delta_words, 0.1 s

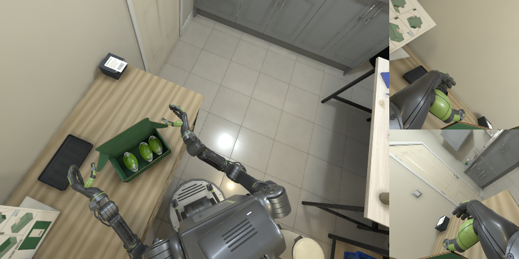R -61 841 364, -91 4 40, 40 2 91, 65, tips 15 8 124, 21 87 125, 4 87 126, -12 88 122, -28 90 109. L -418 841 95, -14 3 99, 99 -2 14, 64, tips 15 -8 124, 21 -87 125, 4 -87 125, -12 -88 121, -27 -89 109. Base. Camera 1885, 8 94 32, 100 -9 0

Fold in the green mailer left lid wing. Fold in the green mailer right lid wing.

R left 8 up 1 near 23 cw 2 open 3t501497500i500500500m500500500r500500500l500500500 L right 23 up 1 away 1 ccw 2 open 2t500503499i500499500m500500500r500500500l500500500 B500500500
